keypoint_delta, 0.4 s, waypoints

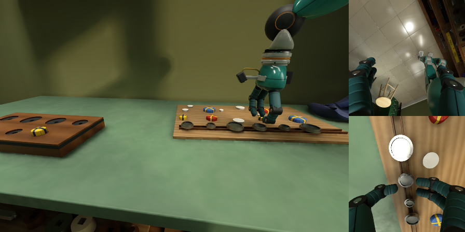R 249 156 379, 0 100 1, 15 -1 99, 33, tips 0 -26 129, 12 24 131, -12 25 131. L -436 -113 -234, 0 100 -1, 69 1 73, 126, tips 0 75 145, 12 -74 147, -12 -74 147. Base. Head -40 21. Camera 199, 0 36 93, 100 0 0

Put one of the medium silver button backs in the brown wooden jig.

R500519497499501496500501505t500500500i500501500m500500500 L500500500 B500500500
